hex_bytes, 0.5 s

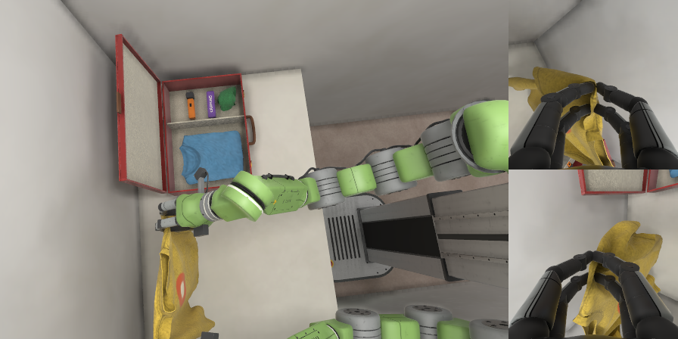R -205 755 30, -76 64 -14, 65 76 -4, 0, tips 19 -5 147, 18 5 147, -18 6 145, -18 -8 146. L -186 702 -234, -82 57 -7, -57 -78 25, 0, tips 18 9 145, 18 -6 144, -18 -8 144, -18 7 144. Base. Camera 1257, -1 98 19, 100 1 0

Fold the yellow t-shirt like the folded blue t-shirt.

87567478287789C6A3FFF8008008008008008008008008008008008007A37518AB8AA81D465FFF800800800800800800800800800800800800800800800
